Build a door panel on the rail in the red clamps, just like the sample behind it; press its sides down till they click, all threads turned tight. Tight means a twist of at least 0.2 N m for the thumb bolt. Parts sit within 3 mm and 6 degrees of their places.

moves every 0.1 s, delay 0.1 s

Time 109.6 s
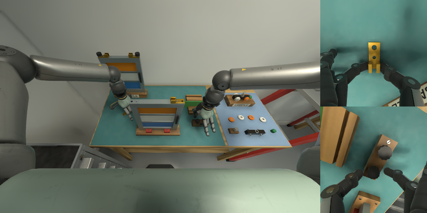C555 R559646328500600500548500412041t500470645i523601631m500528647r477599632e616537299 L444657352501600499435501576016t500519644i523423645m500485645r477413641e398542312 E500555

hold
hold
hold
R500499498t500503500i500502498m500497500
Rt500506500m500493500
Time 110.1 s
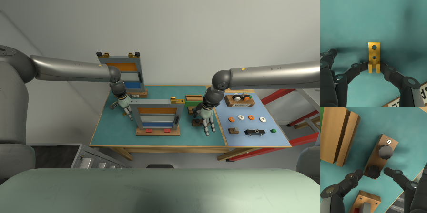C555 R559646328500600500548500413041t500470645i523601631m500528647r477599632e616537299 L444657352501600499435501576016t500519644i523423645m500485645r477413641e398542312 E500555

Rt500509500m500490500
Rt500505501i500502498m500499500
Rt500504499i500501499m500493498r500502498
Rt500500501i500502498m500499500r500503497
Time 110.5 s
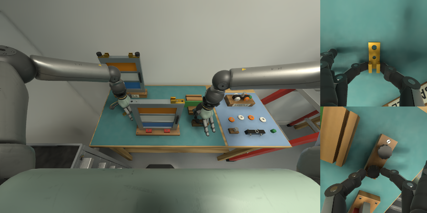C555 R559646328500600500548500413025t500477645i523600632m500520646r477599633e616537299 L444657352501600499435501576016t500519644i523423645m500485645r477413641e398542312 E500555

Rt500503500m500496500
Rt500504500
Rt500502500
Rt500507498i500501499m500490497r500502498
Rt500510496i500497502m500483493r500498501
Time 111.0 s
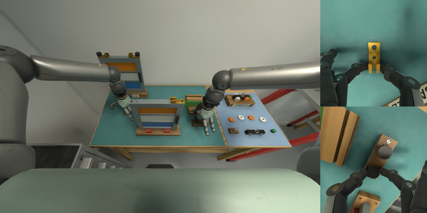C555 R559646328500600500548500413023t500479645i523600632m500519647r477599633e616537299 L444657352501600499435501576016t500519644i523423645m500485645r477413641e398542312 E500555

Rt500511496i500494505r500495504
Rt500512496i500494505m500483493r500495504
Ri500496503m500483493r500496502
Rt500512496i500497502m500482493r500498502
R500497499i500497502r500498501
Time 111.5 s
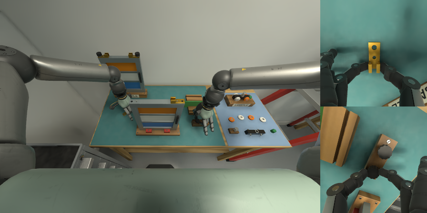C555 R559646328500600500548500413019t500480644i523592638m500517646r477591639e616537299 L444657352501600499435501576016t500519644i523423645m500485645r477413641e398542312 E500555

R500486499t500513496m500481493r500494503
R500472499500498500500t500513495i500498501m500481492r500495503
R499458498500489500500i500498501m500480492r500494503
R496449497500478500500t500513495i500498501m500479491r500495503e500471491
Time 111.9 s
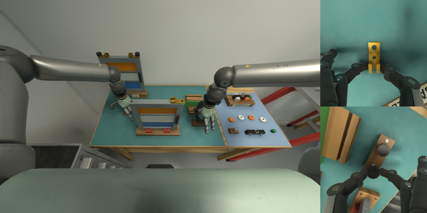C555 R559642327499600500549501413019t500480645i523589640m500517646r477587641e617534297 L444657352501600499435501576016t500519644i523423645m500485645r477413641e398541312 E500555

R491443496500467499500t500514495i500496502m500478491e495466493
R486443495500459499500t500515494m500477490r500496502e489463494
R483448495499455499500i500496502r500498501e484458494
R483451494499454499500i500496502r500499500e483459493
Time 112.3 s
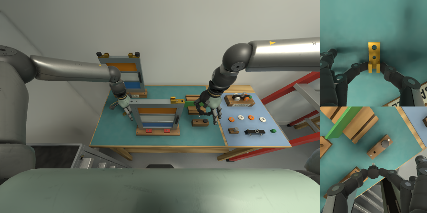C555 R555617326500600501583501444019t500480644i523585642m500517646r477581644e616520293 L444657352501600499435501576016t500519644i523423645m500485645r477413641e398541312 E500555

R483455494500455499500e484467493
R481457494500454499500i500497502r500499500e482466491
R480458493499454499500i500497501r500498501e479463488
R479457494500454500500e479467487
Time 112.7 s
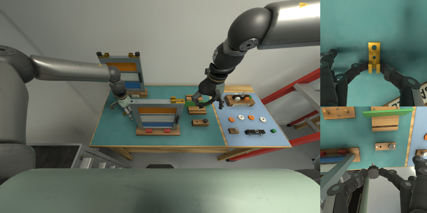C555 R547597324501600501599499510019t500480644i523581644m500517646r477579644e609504289 L444657352501600499435501576016t500519644i523423645m500485645r477413641e398541312 E500555

R477458493500455500500e482473488
R475457492500454500500i500499500e480475489
R471455491500454499500e476474488
R468457490500458499500e473475489
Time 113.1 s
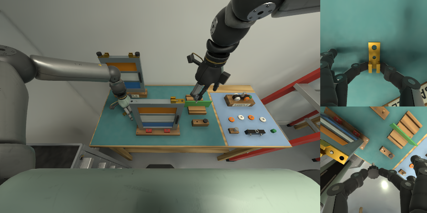C555 R537578321501600503570498571019t500480644i523579645m500517646r477578645e601490283 L444657352501600499435501576016t500519644i523423645m500485645r477413641e398541312 E500555

R469470491500467500500e476481494
R474487493500478500500
R486506495499487500500
R496517498499494501500
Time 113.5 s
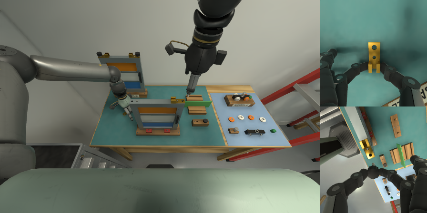C555 R524565318500600504527496596019t500480644i523578645m500517646r477578645e591482280 L444657352501600499435501576016t500519644i523423645m500485645r477413641e398542312 E500555

R500514499500498501500
hold
hold
hold
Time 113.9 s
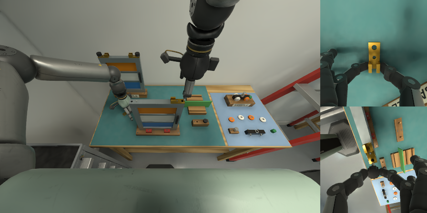C555 R523570318500600503521497598019t500480644i523578645m500517646r477578645e590483282 L444657352501600499435501576016t500519644i523423645m500485645r477413641e398542312 E500555

hold
hold
R501500500
R502500499
hold
